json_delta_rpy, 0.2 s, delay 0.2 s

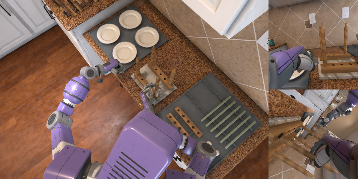R 533 -49 190, 86 -50 1, 50 86 -1, 15, tips 15 32 124, 24 62 125, 6 63 125, -10 43 56. L 626 164 112, 7 -57 -82, -87 36 -32, 0, tips 35 -65 102, 21 -42 64, 5 -40 64, -10 -38 59. Base. Camera 192 -50 1118, 31 12 -94, 22 -98 -5

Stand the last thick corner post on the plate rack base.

{"right": {"position": {"x": -0.9, "y": 0.5, "z": -2.2}, "rotation": {"roll": 1.0, "pitch": -0.2, "yaw": 0.0}, "grip": 0.00}}
